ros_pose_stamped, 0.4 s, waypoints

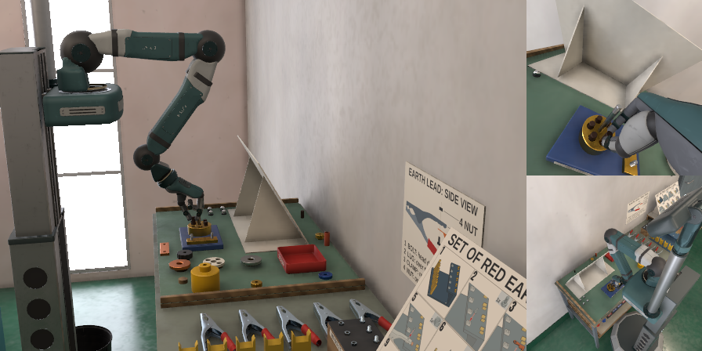R 341 32 86, 7 19 -98, 97 -22 2, 1, tips 15 36 124, 16 58 125, 6 45 62. Base. Camera 206 -1801 685, 18 95 -25, 98 -19 -1
pose: {position: {x: 0.3411, y: 0.0325, z: 0.0861}, orientation: {x: -0.777, y: -0.622, z: -0.085, w: 0.053}}
gripper: {position: 0.0006}
thumb: {thumb_x: 0.0154, thumb_y: 0.0359, thumb_z: 0.1239}
index: {index_x: 0.0158, index_y: 0.0580, index_z: 0.1253}
middle: {middle_x: 0.0065, middle_y: 0.0449, middle_z: 0.0624}
base: {forward: 0.0000, left: 0.0000, turn_left: 0.000}

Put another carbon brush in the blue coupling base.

pose: {position: {x: 0.3418, y: 0.0330, z: 0.0723}, orientation: {x: -0.777, y: -0.622, z: -0.083, w: 0.055}}
gripper: {position: 0.0000}
thumb: {thumb_x: 0.0161, thumb_y: 0.0436, thumb_z: 0.1215}
index: {index_x: 0.0169, index_y: 0.0505, index_z: 0.1231}
middle: {middle_x: 0.0064, middle_y: 0.0449, middle_z: 0.0622}
